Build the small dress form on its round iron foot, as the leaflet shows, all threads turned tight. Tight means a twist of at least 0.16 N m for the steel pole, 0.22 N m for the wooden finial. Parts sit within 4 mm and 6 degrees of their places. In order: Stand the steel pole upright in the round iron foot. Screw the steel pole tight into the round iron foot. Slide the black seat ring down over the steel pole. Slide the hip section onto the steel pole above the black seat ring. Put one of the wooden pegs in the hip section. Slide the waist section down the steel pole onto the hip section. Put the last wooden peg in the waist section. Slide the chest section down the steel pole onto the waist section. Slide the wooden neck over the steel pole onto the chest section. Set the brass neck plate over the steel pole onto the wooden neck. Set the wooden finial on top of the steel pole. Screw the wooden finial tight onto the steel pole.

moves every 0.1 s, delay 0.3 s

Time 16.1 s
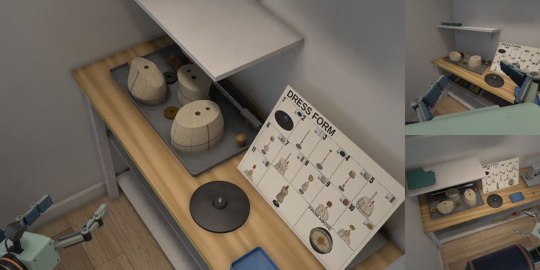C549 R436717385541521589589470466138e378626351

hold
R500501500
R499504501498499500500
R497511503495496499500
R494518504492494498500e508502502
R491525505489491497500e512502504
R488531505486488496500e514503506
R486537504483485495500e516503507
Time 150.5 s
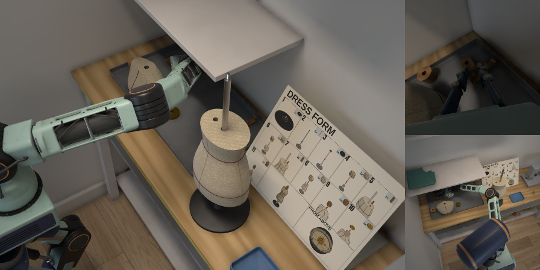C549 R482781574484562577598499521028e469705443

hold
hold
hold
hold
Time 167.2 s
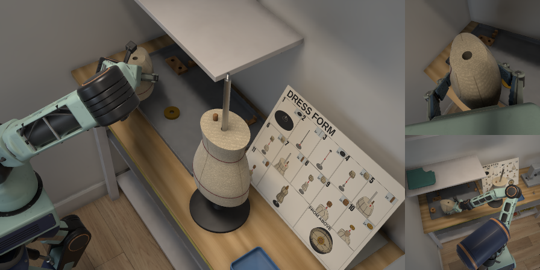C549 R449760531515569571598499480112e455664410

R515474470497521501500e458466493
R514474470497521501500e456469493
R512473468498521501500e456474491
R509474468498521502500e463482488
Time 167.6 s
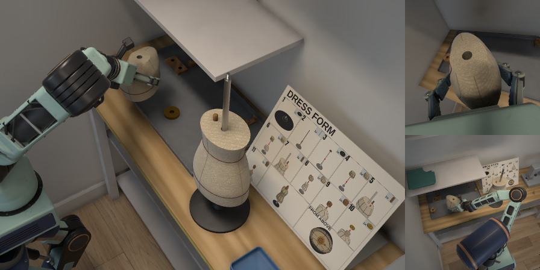C549 R455749520535571562587500451112e442650405

R507474467498521502500e472489485
R506473466498521502500e481496482
R506472465499521502500e487500481
R506470465499521502500e490502481
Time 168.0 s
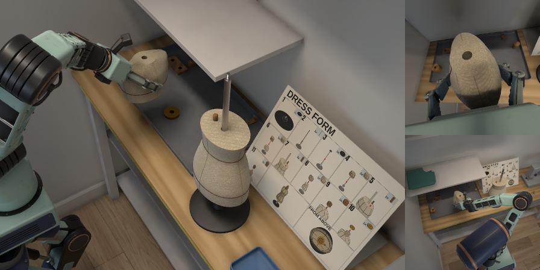C549 R459738505550574545567500426112e424639399

R507465465499521501500e491503482
R510461466500521501500
R514457467500520500500
R517455470500519499500
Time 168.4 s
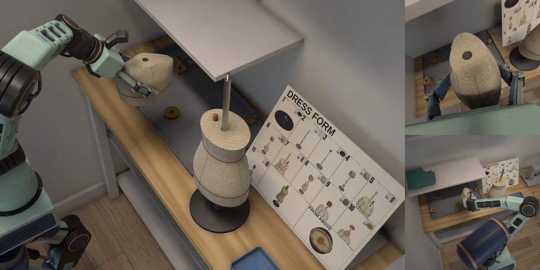C549 R461726489559576526540500409112e418639390

R519453473500517498500
R522452476500515498500
R525450478500514497500
R526450481499512497500
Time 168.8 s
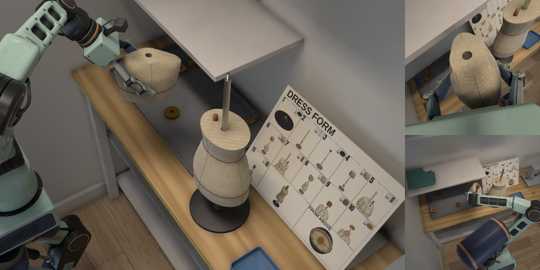C549 R466709475564577508512500401112e415641382

R528450482499511496500e488491512
R529452483500510496500
R527452483500510495500
R527452483499510495500
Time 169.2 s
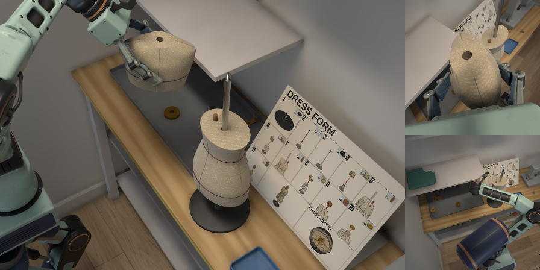C549 R476688465566575494492499400112e412640382

R527453482499510495500
R528456480499510496500e491489525
R533465474498511496500
R538476470498512497500
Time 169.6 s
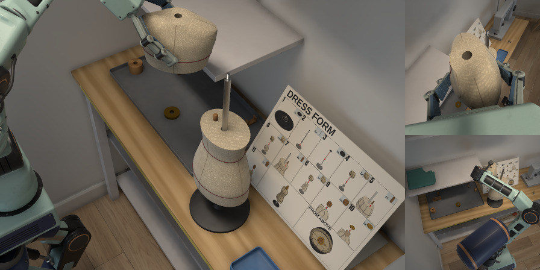C549 R488667457568572483477500403112e408636389

R539492467499512497500
R535504468500510498500
R525511475500506498500
R513514485500502499500
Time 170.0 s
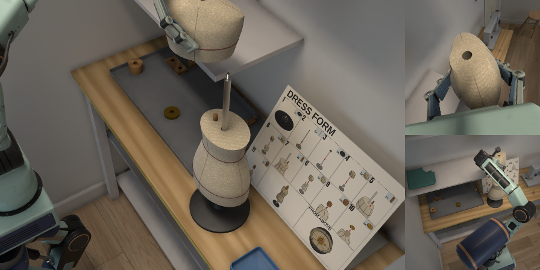C549 R502652446566569470460499408112e406632400

R505510493
R501504498500500500500
R500501500
hold
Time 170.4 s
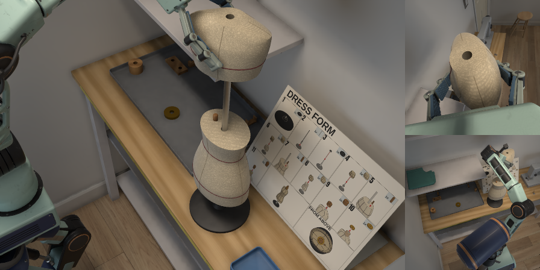C549 R513655436564568464451500413112e409633401

R500500500
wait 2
R500506500
R500513500
R500517500
